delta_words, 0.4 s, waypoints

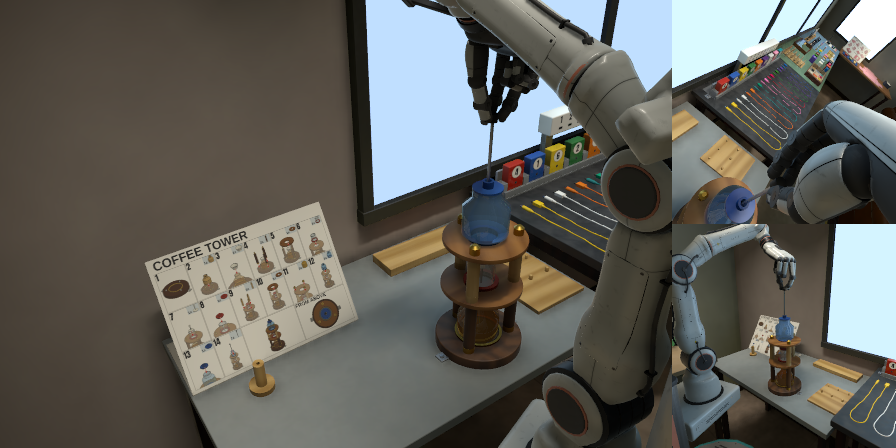R 254 388 998, 0 100 1, 79 0 62, 7, tips 22 51 177, 33 79 178, 9 81 178, -15 61 80, -31 59 72. Base. Camera 935, -4 52 85, 100 7 0

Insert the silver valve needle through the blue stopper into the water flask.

R down 46 close 7t500509497i499497499m499494498r500500500l501500500
